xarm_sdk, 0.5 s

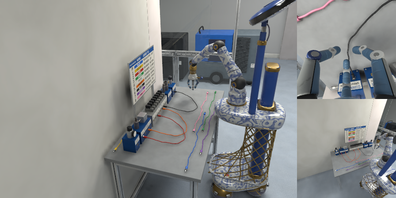R 475 -244 943, -1 0 -100, 73 69 0, 33, tips 0 -25 146, 21 12 146, -22 13 147. Base. Camera 29 1883 1928, 36 -82 -45, -93 -37 -7
arm.set_servo_cartesian([475.1, -243.8, 942.6, -179.9, -0.4, 133.3])
arm.set_gripper_position(200)
arm.move_thumb(0.0, -24.6, 146.5)
arm.move_index(21.1, 12.3, 146.5)
arm.move_middle(-21.7, 12.6, 146.9)
base.move(0.0, 0.0, 0.0)

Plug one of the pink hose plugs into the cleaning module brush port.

arm.set_servo_cartesian([474.9, -244.4, 942.5, -179.9, -0.4, 133.3])
arm.set_gripper_position(199)
arm.move_thumb(0.0, -24.7, 146.5)
arm.move_index(21.4, 11.8, 146.4)
arm.move_middle(-22.0, 12.1, 147.0)
base.move(-0.3, -61.3, 0.0)
